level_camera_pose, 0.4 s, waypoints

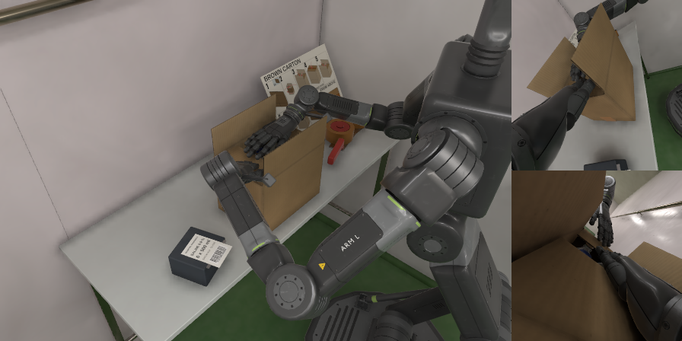R 36 796 1012, -30 90 -32, -61 -44 -66, 29, tips 56 103 75, 26 141 100, 4 154 102, -18 145 97, -40 123 85. L -41 758 809, 2 99 10, -23 10 -97, 28, tips 55 -104 74, 26 -142 98, 5 -152 104, -17 -144 98, -40 -123 85. Base. Camera 1705, -1 64 77, 100 2 0
R509699503470590468439456434029t500500500i500500500m500500500r500500500l500500500 L490690452502599510477510403028t500500500i500500500m500500500r500500500l500500500 B500500500

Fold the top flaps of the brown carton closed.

R509701503470590468439456434028t499500500i501503495m500501499 L490673454511594531468533411029t500500499i501499499m499499499r500500499
